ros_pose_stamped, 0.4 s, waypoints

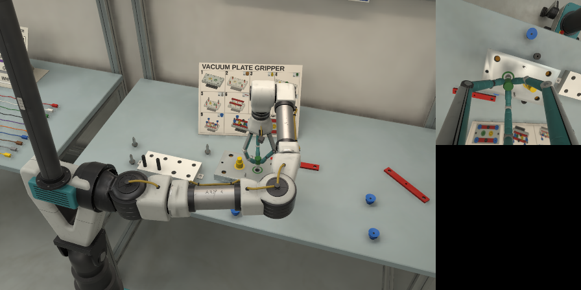R 473 -455 141, 1 0 -100, 23 97 1, 18, tips 0 -16 199, 13 7 198, -14 8 199. Base. Camera -611 -688 1246, 69 24 -68, 31 -95 -2
pose: {position: {x: 0.4733, y: -0.4554, z: 0.1409}, orientation: {x: 0.118, y: 0.993, z: 0.003, w: 0.003}}
gripper: {position: 0.0180}
thumb: {thumb_x: 0.0000, thumb_y: -0.0156, thumb_z: 0.1987}
index: {index_x: 0.0134, index_y: 0.0068, index_z: 0.1983}
middle: {middle_x: -0.0136, middle_y: 0.0076, middle_z: 0.1987}
base: {forward: 0.0000, left: 0.0000, turn_left: 0.000}

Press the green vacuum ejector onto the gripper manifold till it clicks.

pose: {position: {x: 0.4725, y: -0.4550, z: 0.1170}, orientation: {x: 0.118, y: 0.993, z: 0.012, w: 0.012}}
gripper: {position: 0.0035}
thumb: {thumb_x: 0.0000, thumb_y: 0.0000, thumb_z: 0.1934}
index: {index_x: -0.0086, index_y: -0.0042, index_z: 0.1893}
middle: {middle_x: 0.0074, middle_y: -0.0064, middle_z: 0.1887}
base: {forward: 0.0001, left: 0.0000, turn_left: 0.000}
